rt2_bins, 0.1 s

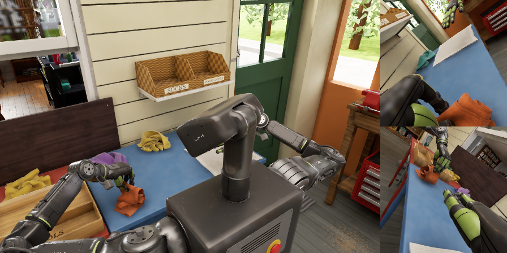R 402 -294 891, 11 30 -95, 38 87 32, 30, tips 55 104 74, 27 143 96, 4 153 102, -18 145 98, -40 123 86. L 473 109 878, 9 -27 -96, -28 92 -28, 4, tips 15 -32 125, 21 -52 126, 9 -51 128, -13 -49 123, -28 -49 109. Base. Camera -309 326 1536, 75 -48 -46, -54 -84 -2

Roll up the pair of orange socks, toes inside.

0 128 128 128 128 128 128 175 128 128 128 128 128 128 128 128 128 128 128 128 128 128 128 127 133 126 126 126 131 255 128 128 128 128 128 128 128 128 128 128 128 128 128 128 128 128 128 128
